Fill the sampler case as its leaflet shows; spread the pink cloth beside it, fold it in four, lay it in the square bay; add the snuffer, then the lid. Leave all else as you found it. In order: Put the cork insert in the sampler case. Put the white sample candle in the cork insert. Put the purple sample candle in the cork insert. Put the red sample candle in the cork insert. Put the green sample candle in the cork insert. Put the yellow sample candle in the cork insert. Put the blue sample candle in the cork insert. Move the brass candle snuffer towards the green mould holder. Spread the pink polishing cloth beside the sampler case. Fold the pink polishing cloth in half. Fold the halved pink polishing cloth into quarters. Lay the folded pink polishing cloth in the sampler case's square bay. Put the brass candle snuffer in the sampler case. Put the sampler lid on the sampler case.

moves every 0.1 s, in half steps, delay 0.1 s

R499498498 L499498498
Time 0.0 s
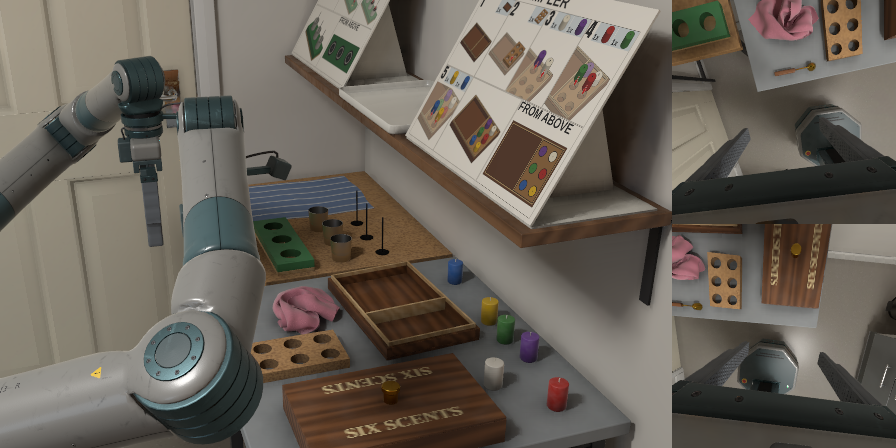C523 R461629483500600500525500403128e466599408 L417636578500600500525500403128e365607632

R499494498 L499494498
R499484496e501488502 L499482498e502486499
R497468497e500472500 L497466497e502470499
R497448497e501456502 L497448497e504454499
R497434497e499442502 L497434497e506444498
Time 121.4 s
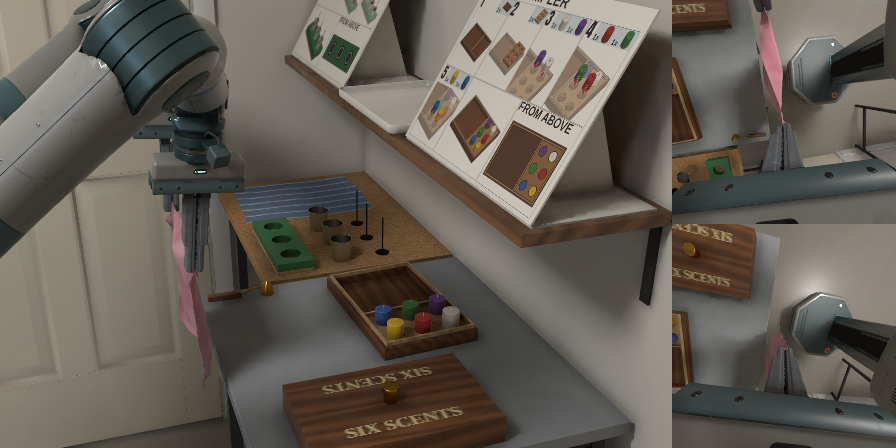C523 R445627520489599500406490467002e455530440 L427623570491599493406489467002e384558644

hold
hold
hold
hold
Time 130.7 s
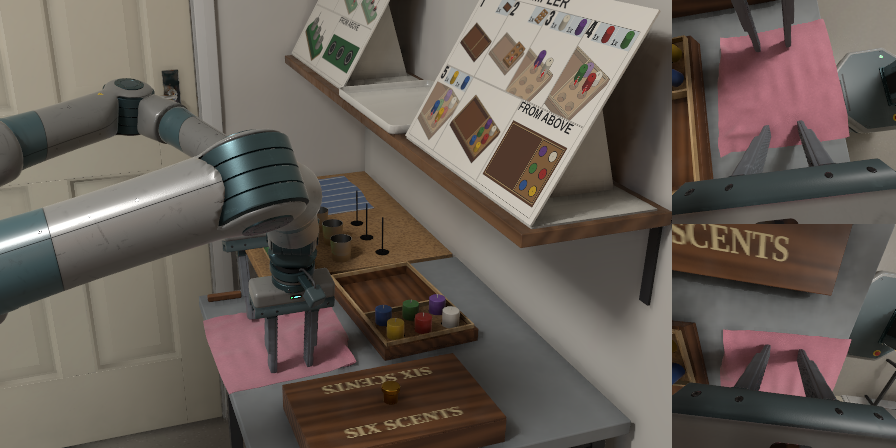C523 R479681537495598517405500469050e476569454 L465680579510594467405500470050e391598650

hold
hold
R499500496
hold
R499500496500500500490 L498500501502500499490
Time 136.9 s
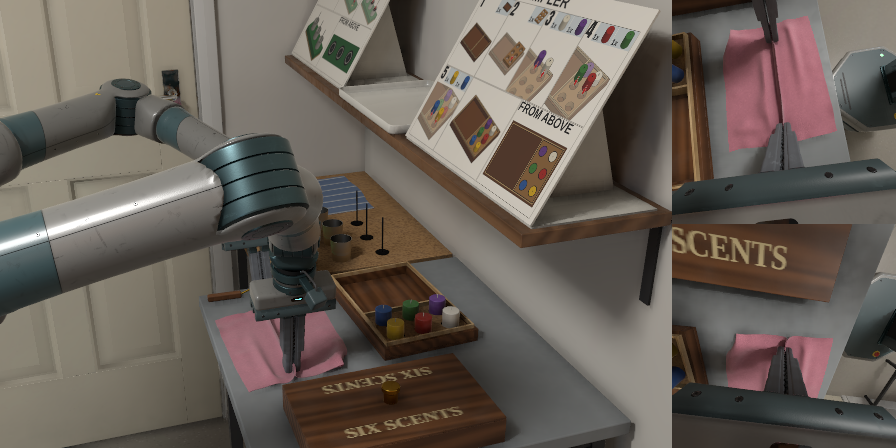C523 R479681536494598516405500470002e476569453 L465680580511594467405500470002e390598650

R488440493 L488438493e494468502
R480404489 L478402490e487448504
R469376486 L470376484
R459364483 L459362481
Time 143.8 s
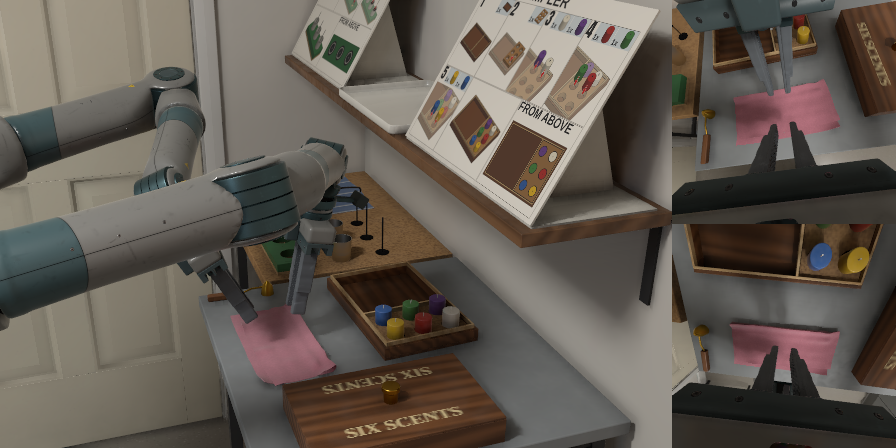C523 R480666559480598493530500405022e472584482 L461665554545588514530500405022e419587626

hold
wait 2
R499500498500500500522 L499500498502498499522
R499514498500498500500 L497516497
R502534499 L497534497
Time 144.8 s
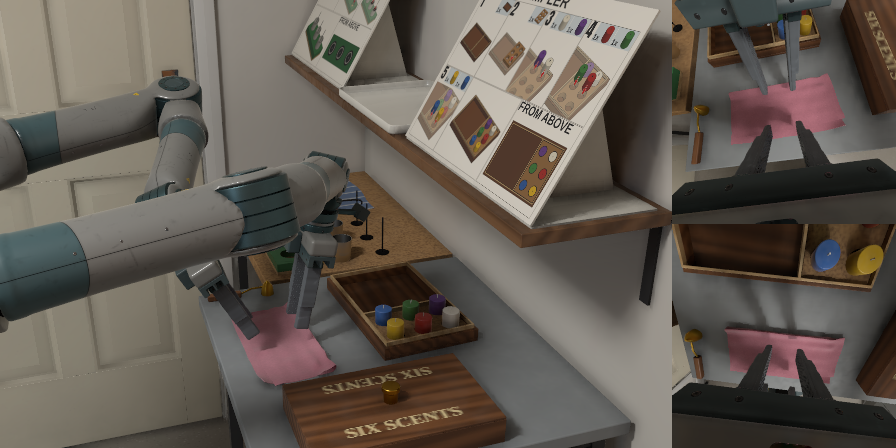C523 R481674560480598493531500405044e472589484 L461673553544588515532500405044e421592624

R499532498502498499500 L498532499
hold
hold
hold
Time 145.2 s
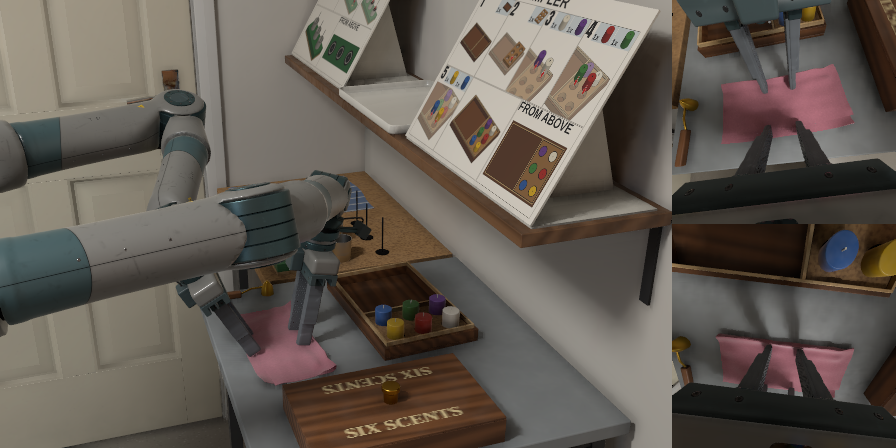C523 R481680560480598493532500405044e472594485 L460680553544588515532500405044e421598624

hold
R499500498500500500490 L498504499500500500490
R499500498500500500490 L498504499500500500490
R499500498500500500490 L498504499500500500490
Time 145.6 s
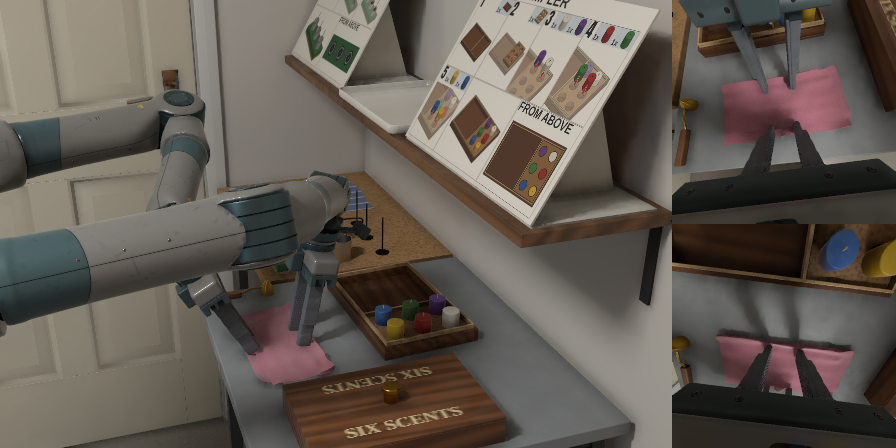C523 R481681560480598494533500405044e472594485 L460680553545588515532500405035e421598624

R498500499500500500490 L498504499500500500490
R498500499500500500490 L498504499501500502490
R498500499500500500490 L498504499501500502490
R498500499500500500490 L498504499499500502490
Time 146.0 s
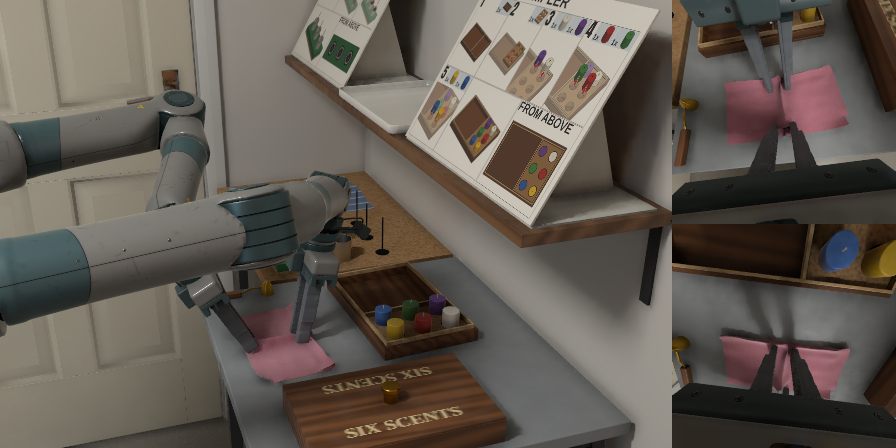C523 R481681560481598493533500405015e472594485 L460680553545588516533500405015e421598624

R498500499500500500493 L499504498498500501492
R498500499500500500493 L498504499500500500493
R498500499500500500495
hold
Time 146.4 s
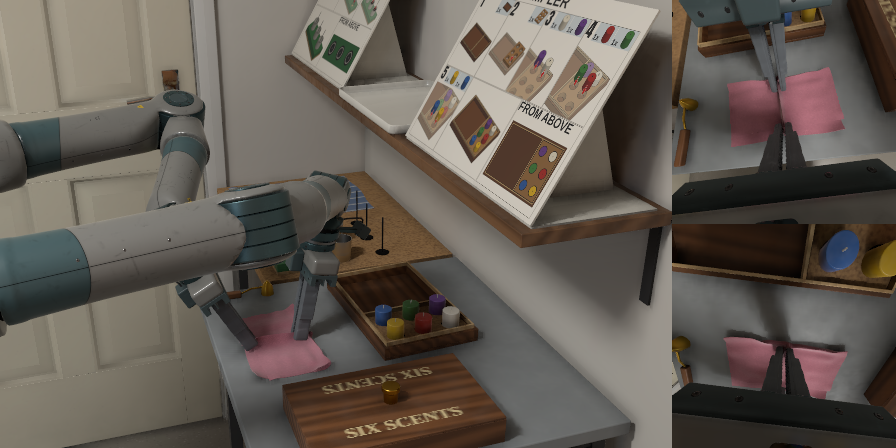C523 R481681560481598493533500405002e472594485 L460680553545588515533500405006e421598624

hold
R499500498
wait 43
R498494499 L498496499
R495476497 L495478497
R491448498500502500500e498466499 L489452499499502502500e492460507
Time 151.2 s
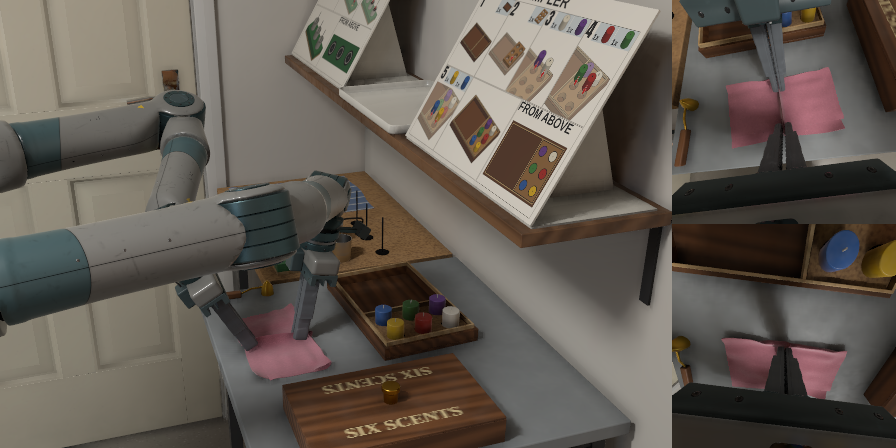C523 R481681560480598493533500405002e472594485 L460680553545588516533500405006e421598624

R485412498500506500500 L484412501500506500490e483432513
R476386497500514500500 L473384506500512500500e465410531
R465372496500526500500 L461372516500524500500
R458374494500540500500 L453376524501540502500
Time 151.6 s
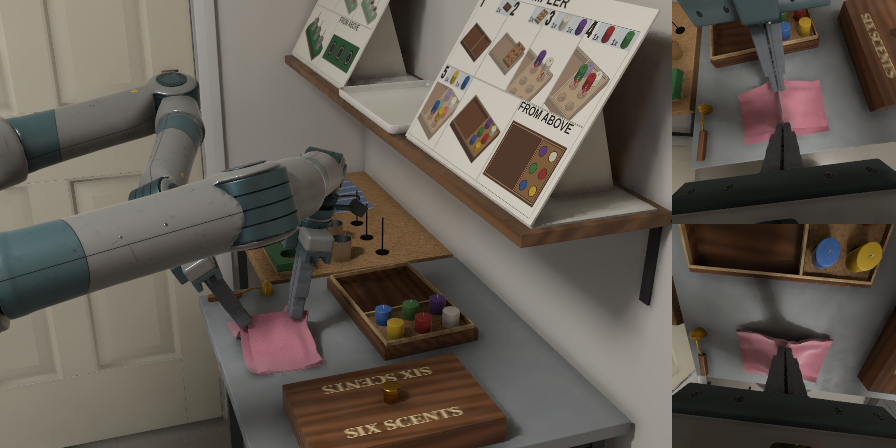C523 R479667561481598494528500404002e472586483 L458667554546588513529500404002e419590626

R449388490500558500500 L450390534501558502500
R442408488501572502500 L449408540501574502500
R440432482501582502500e498428444 L452430543500582500500
R440450480501586502500 L458450542500586500500
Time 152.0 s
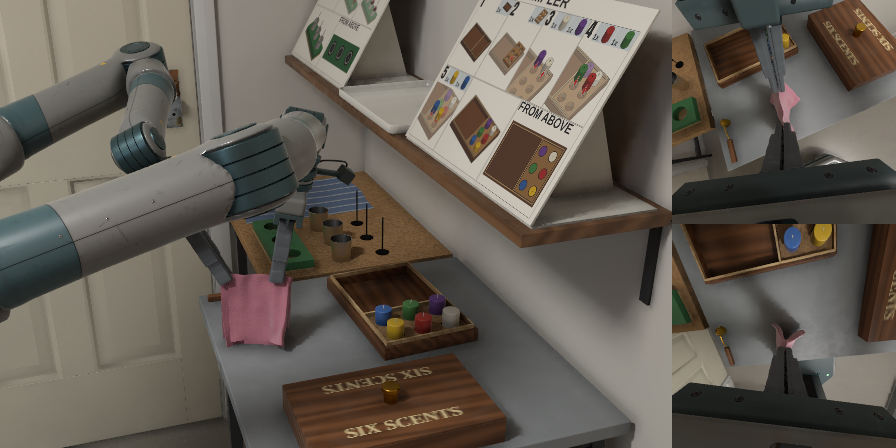C523 R471650559480598501497500400002e472573476 L450650560546589499497500400002e402577639

R442466480501586502500 L462466541499586498500e344516586
R442474482501586502500 L468474539499586498500
R441482484501586502500 L471482536499586498500
R437488485501586502500 L472486533499586498500
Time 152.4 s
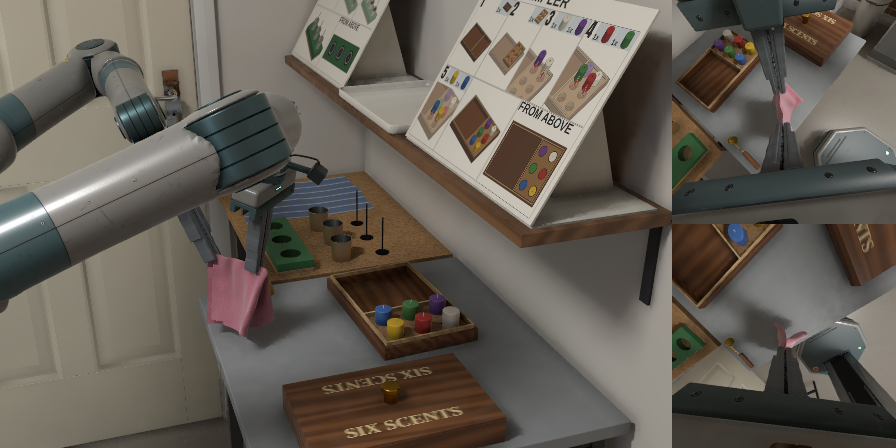C523 R462645557483598510452501412002e470561468 L444644567541588477452500412002e377579654

R431492487501586502500e466426485 L476492532499588498500
R430502488501586502500e458422500 L476500532500586500500
R434520490499580504500e458434515 L479522529499582502500
R448544493498570507500 L487542527497570505500
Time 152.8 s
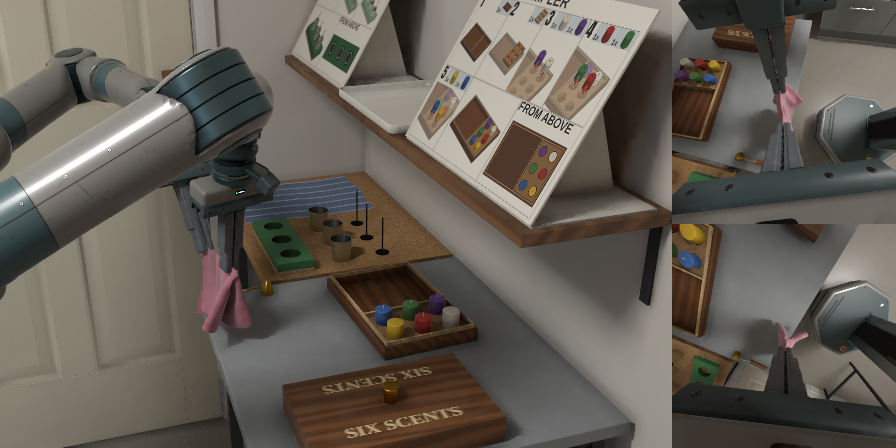C523 R453644555488598516420501439002e466549464 L441643572528588462421499439002e364584659

R484564501496548514500 L509566524495548510500
R521574508493526519500 L536576523494526516500
R555574517492510523500 L559576522494510521500
R573568520491502526500 L573568522493502525500e586526472
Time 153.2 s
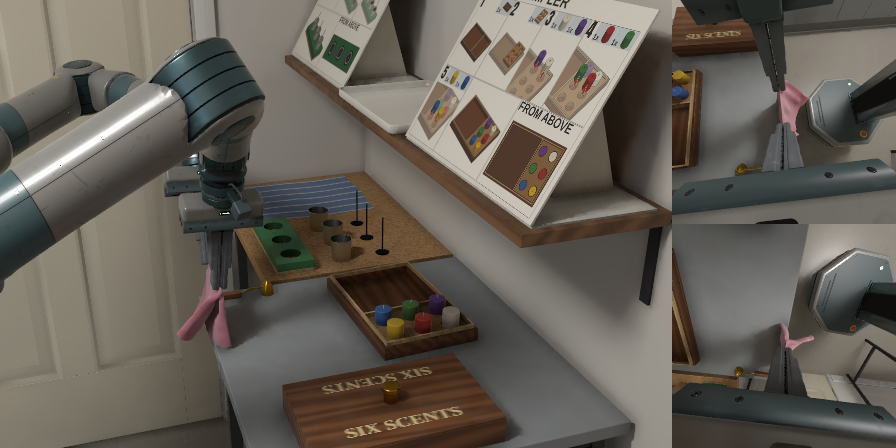C523 R449654556487598517406493467002e464547468 L442654576509588453406492467002e367590659

R580560522492500528500 L578558525493500525500
R578554523490500528500 L576552525493500527500
R578550523490500528500 L576550525492500528500
R576550523490500528500 L574548526492500528500
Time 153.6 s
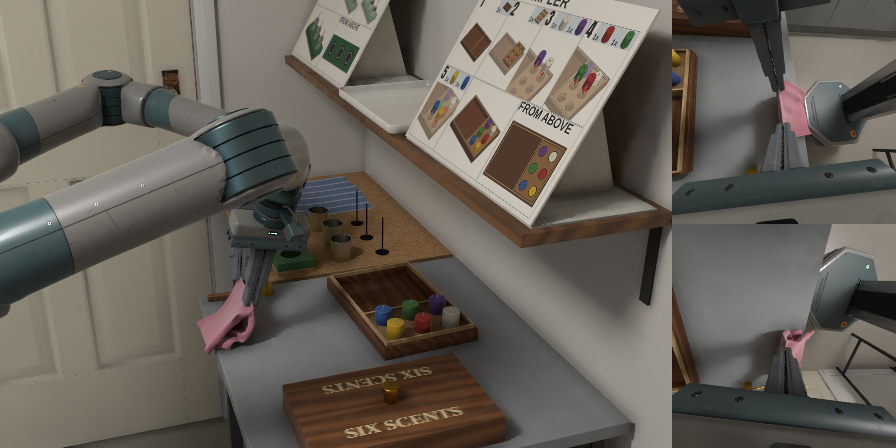C523 R462664560471595512408476469002e471567471 L455663580495586448408476469002e380594655

R571546521491500526500 L571544522491498526500
R564542518493500525500 L565540520493498525500
R555536515494500523500 L555536517494500523500e581532444
R548532513494500521500 L548532515496500520500e577530444
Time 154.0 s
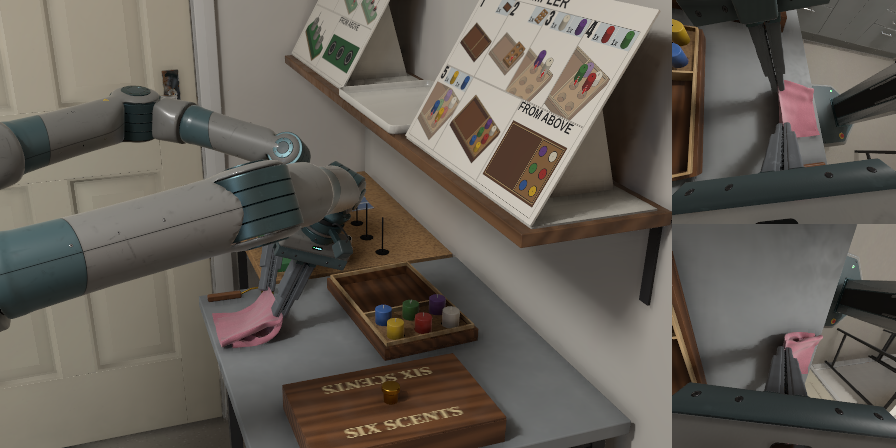C523 R473671564457590507413461470002e473585481 L466671584483581444413461470002e395601647

R541528511493500517500 L541528513495500518500e571528443
R534522509494500514500 L534522511496500516500e560528449
R520514504 L521514506e543516462
Le525512478
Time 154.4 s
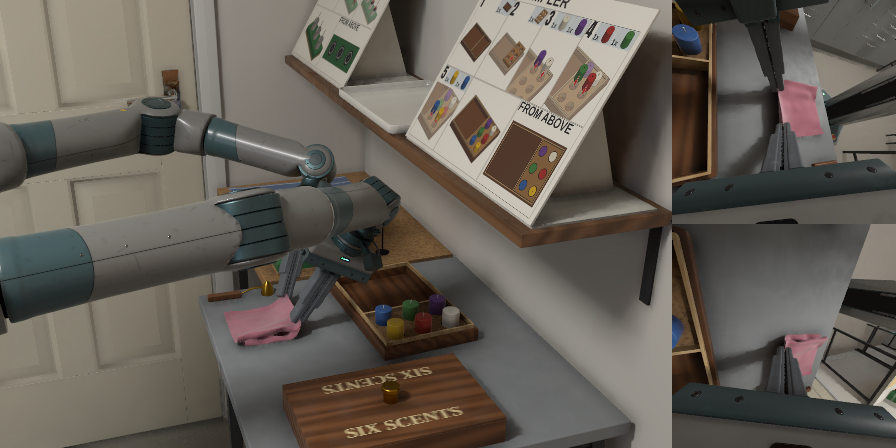C523 R480676566448585504417451472002e468598493 L473675587475577441417451472002e406605639

hold
hold
hold
R497498497500500500523 L498498499500500500523
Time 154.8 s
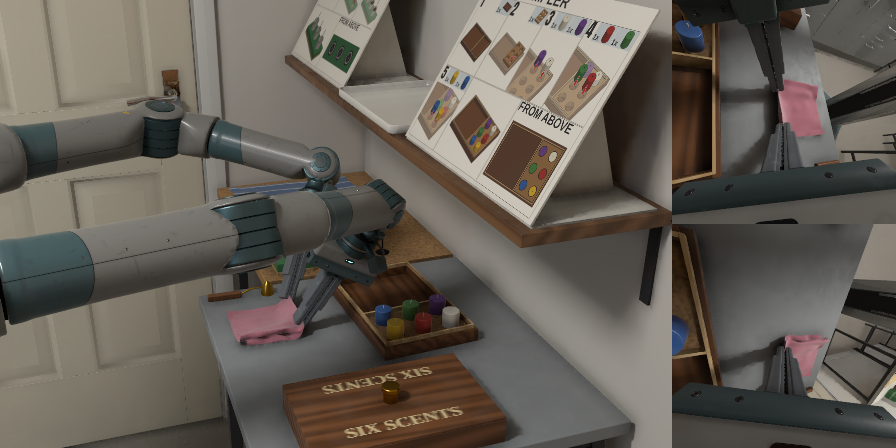C523 R481677567447585504418450472002e466602497 L474676587474577441418450472002e408606637

hold
hold
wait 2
L499498498
hold
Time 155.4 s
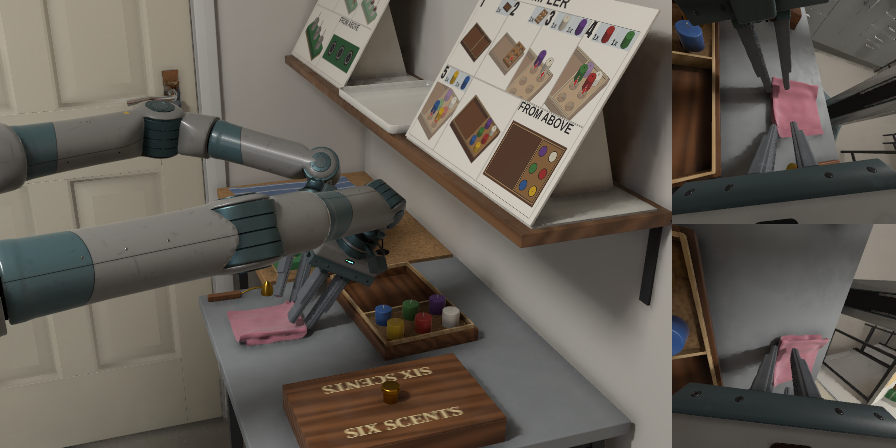C523 R481677567447585504418450472025e466602497 L474676587474577441418450472025e408606637

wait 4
R496496495
hold
hold
hold
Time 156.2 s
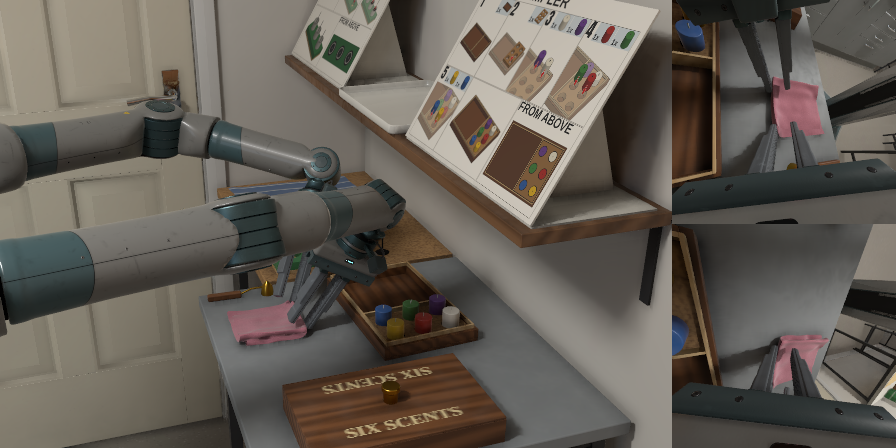C523 R481677567447585504418450472025e466602496 L474676587474577441418450472025e408606637

R505488496503500491500 L502486506503500489500
R511476495508498477500 L506476513510500476500
R521460487511496461500 L509462516517502459500
R526448482517494451500 L512452511524502449500
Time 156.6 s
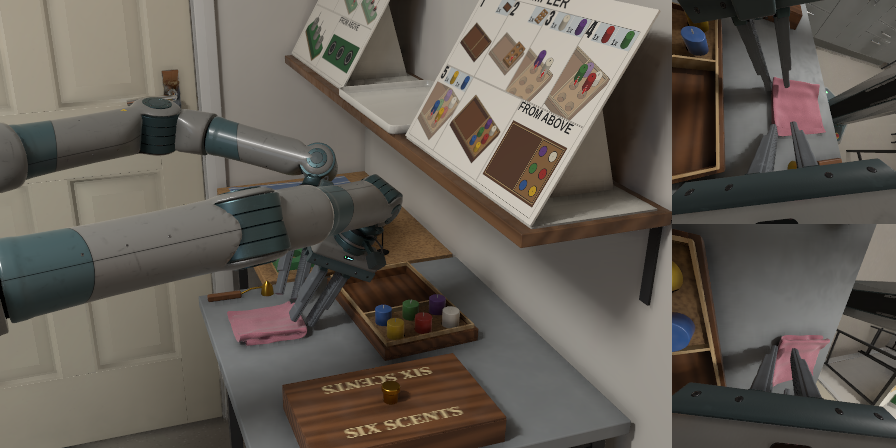C523 R482675567453588505415456471025e468598494 L474675589479580443415457471025e406605639

R525444459517480447500e524376407 L508454485535504450500e450434534
R519448425515458452500e517386403 L503464441546506459500e489422505
R514456394508440456500e510398401 L496476409550508471500e528420475
R512462373503428460500e507414398 L494484402546506480500e550430458
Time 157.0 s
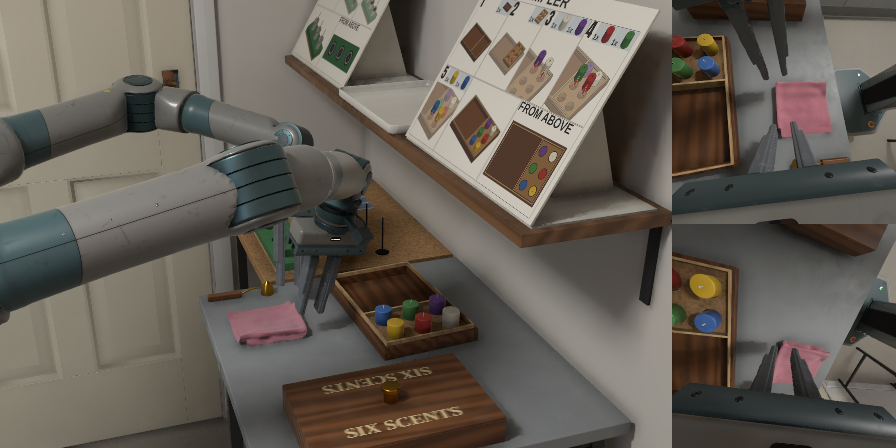C523 R486667560478597509411484456025e472579478 L476669585500592461407486467025e398595645

R513464369499424463500e502422395 L495490422535504485500e546448457
R509464370497422463500 L496492453521502492500
R510464372497424463500 L496496478
R508464372497424461500 L498498492504500499500
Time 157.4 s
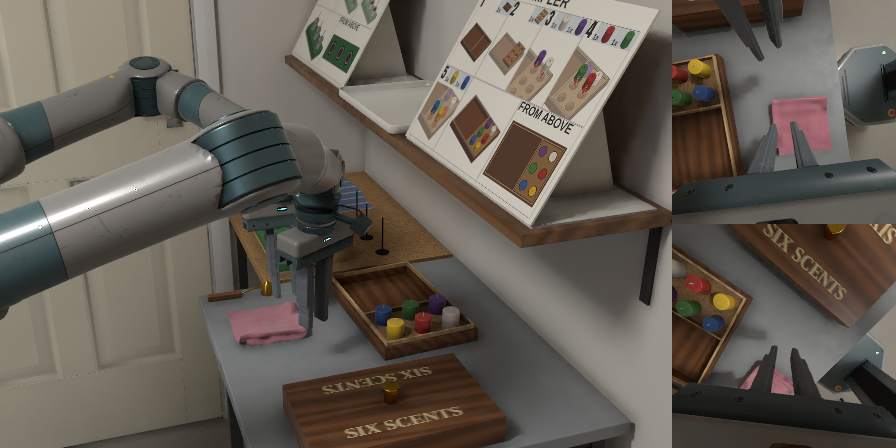C523 R489662539497600504435502424025e473564461 L475667574507598479405500468025e404585639

R510464372497424461500 L496498495
R510462372497422461500e478450371
R508462374497422463500e474458364
R508462374495422464500
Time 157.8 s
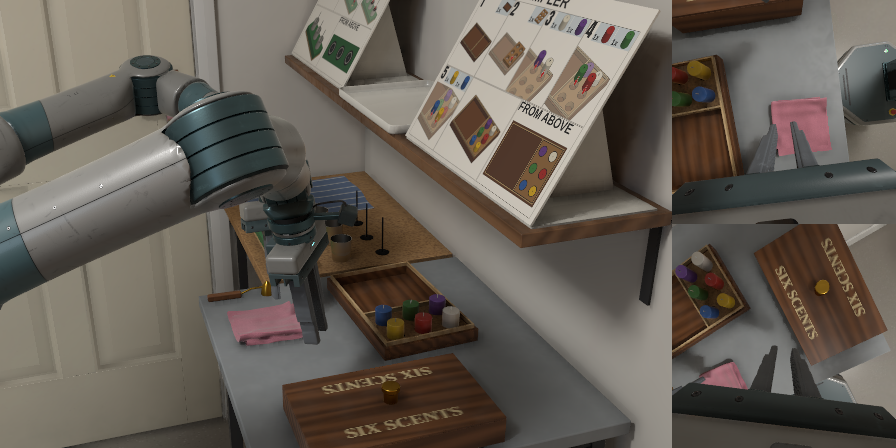C523 R491656519518598507474511404025e471555440 L475667573507598480405500468025e405584639

R505462377495424464500e468498338
R505462377497424461500e463526321
R506462379497424461500e457554308
R506462381497426461500e444572300
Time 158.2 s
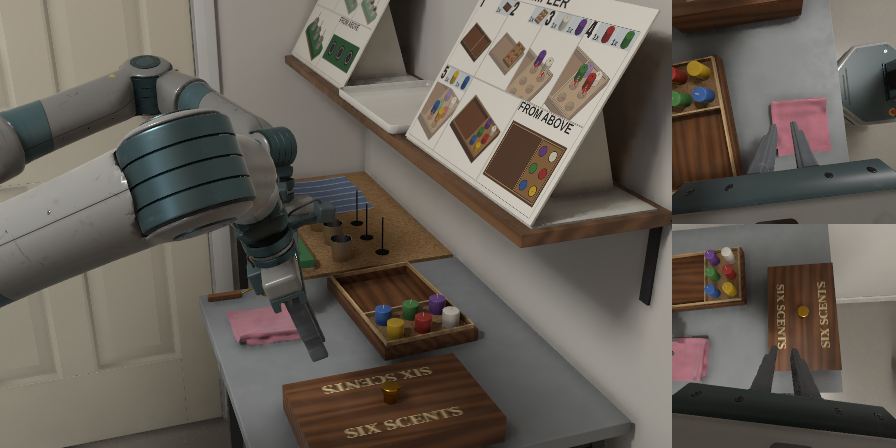C523 R492650499533593516519510402025e466552415 L475667573507598480405500468025e405584639

R503466393498432465500e434568319
R501472412498444471500e436568350
R501478439498460480500e450554394
R500486465498476488500e471544438
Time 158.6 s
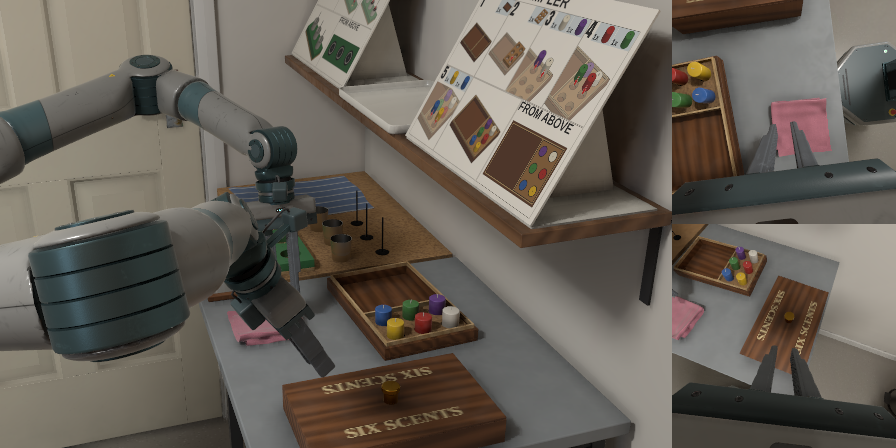C523 R493645484541587528552504414025e456562384 L475667573507598480405500468025e405584639

Re487526470
R498498494
hold
hold
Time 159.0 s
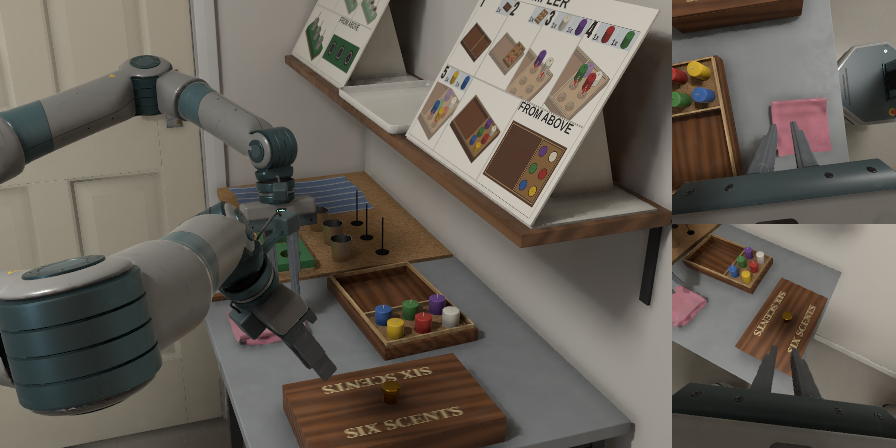C523 R493644480542585532560500420025e452568376 L475667573507598480405500468025e405584639

hold
L498498501
hold
R499498502 L499498502
R499498504
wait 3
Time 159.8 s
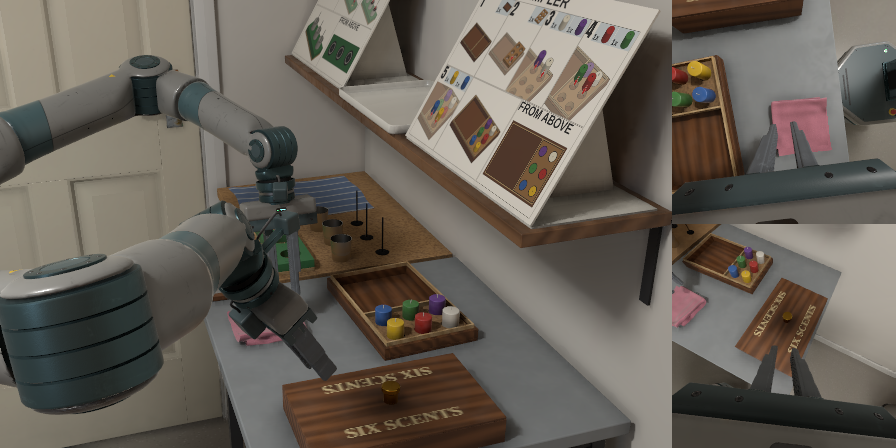C523 R493644480542585532560500420025e452568376 L475667573507598480405500468025e405584639

hold
L503514503500502500516
L509532508
L518556511500504500500
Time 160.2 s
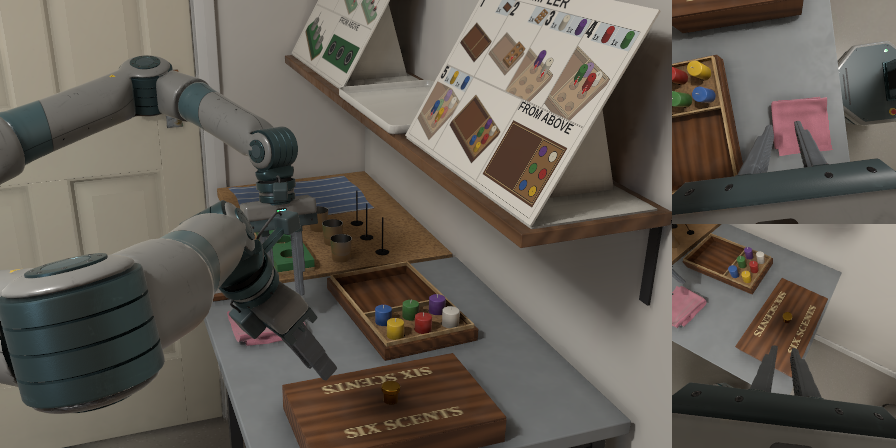C523 R493644480542585532560500420025e452568376 L475667573507598480405500468039e405584639

L520570513
L517566509
L508552506e512526492
L502530501e510514493
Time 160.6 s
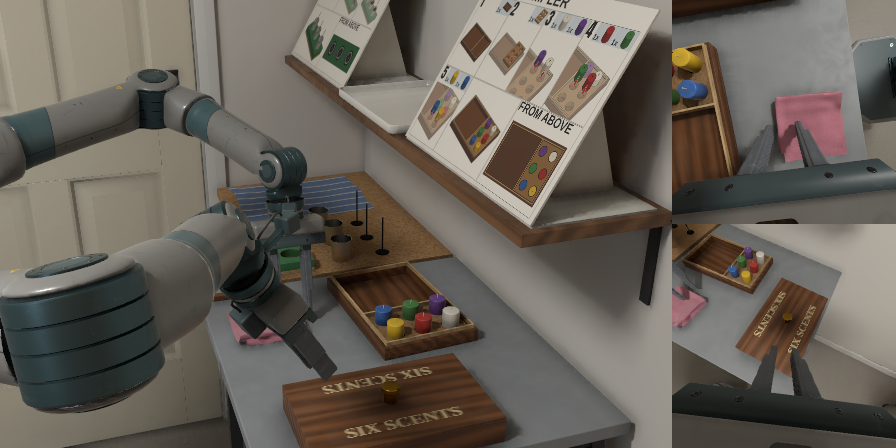C523 R493644480542585532560500420025e452568376 L479678575506598480405500470041e407591638

hold
hold
L499502502
R498498501
hold
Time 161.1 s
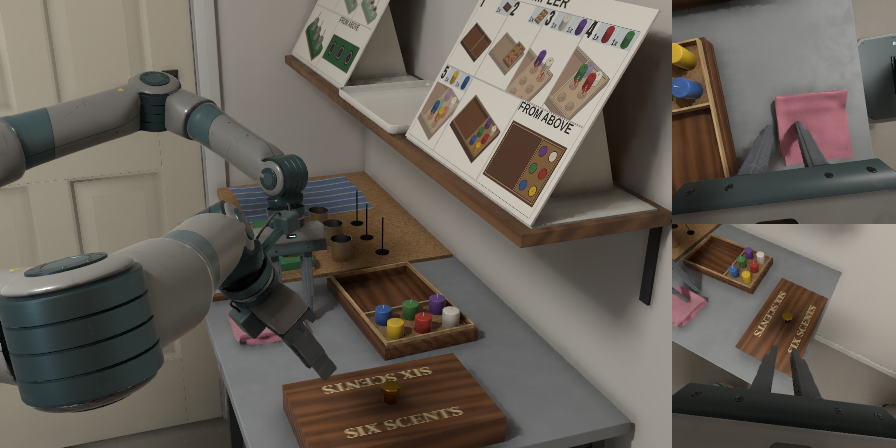C523 R493644480542585532560500420025e452568376 L479681575506598480405500470041e408592637

L498502501500500500460
hold
hold
hold
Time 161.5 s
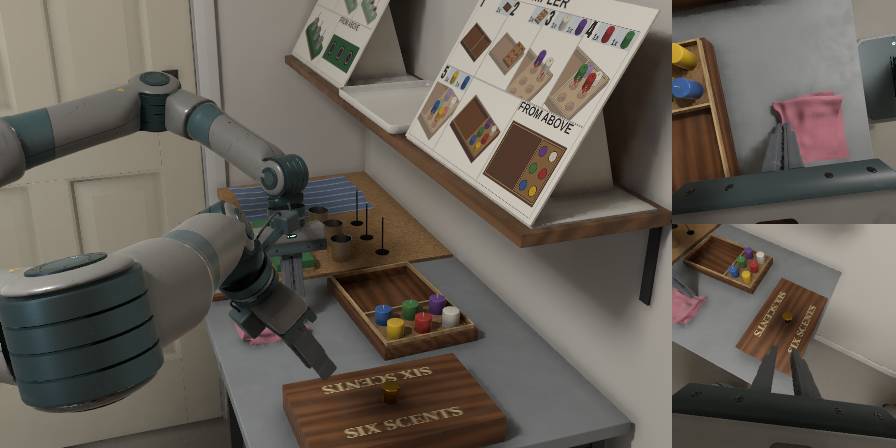C523 R493644480542585532560500420025e452568376 L479680575506598480405500470002e408592637

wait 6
L499494504
L504476507
L515456514
L531436520501498498500
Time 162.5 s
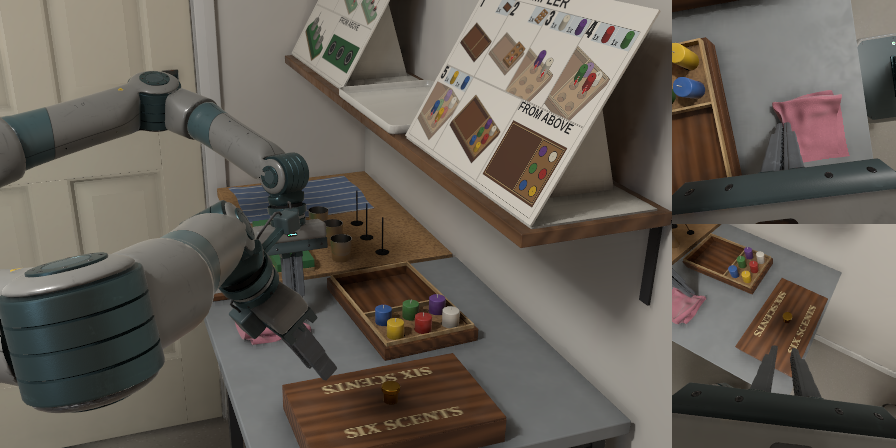C523 R493644480542585532560500420025e452568376 L479679576506598480405500470002e408592637

L550432529502496493500
L575440540505494488500e514476483
L592458548506492484500e519486480
L601474553508492477500e523494479
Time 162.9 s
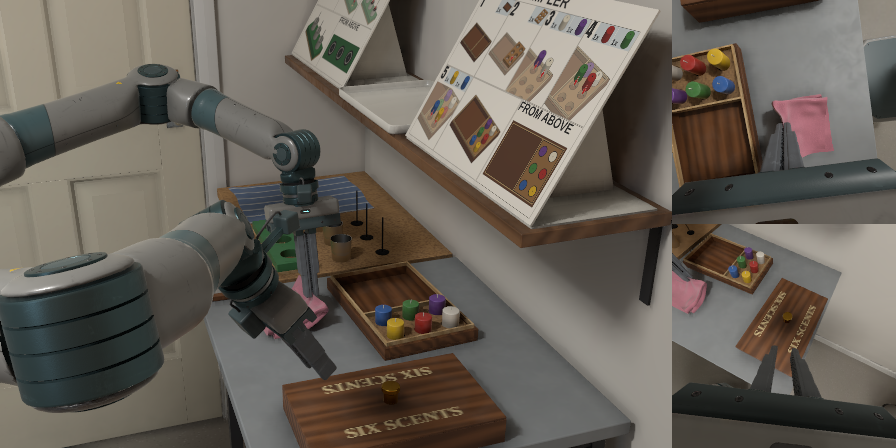C523 R493644480542585532560500420025e452568376 L488669581510598481405503468002e409588636

L603490551509494474500e525506478
L601498545509496474500e523512479
L596506542509498474500e530516474
L592508537510498476500e531522472
